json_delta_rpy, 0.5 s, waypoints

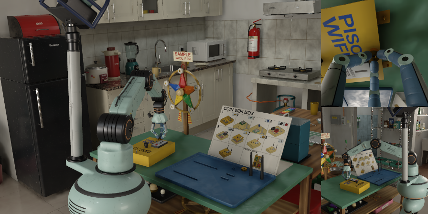R 567 332 88, -1 1 -100, 86 -52 -1, 13, tips 0 -14 145, 14 6 146, -13 7 146. Base. Camera -834 -1097 804, 68 69 -26, 70 -71 -5

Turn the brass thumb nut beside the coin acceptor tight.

{"arm": {"position": {"x": -0.6, "y": 0.5, "z": -3.1}, "rotation": {"roll": -1.0, "pitch": 0.3, "yaw": -63.7}, "grip": 0.00, "thumb": {"thumb_x": 0.0, "thumb_y": 8.1, "thumb_z": -4.3}, "index": {"index_x": -14.3, "index_y": -6.3, "index_z": -7.9}, "middle": {"middle_x": 14.5, "middle_y": -7.6, "middle_z": -8.1}}, "base": {"forward": -0.1, "left": -0.7, "turn_left": 0.0}}
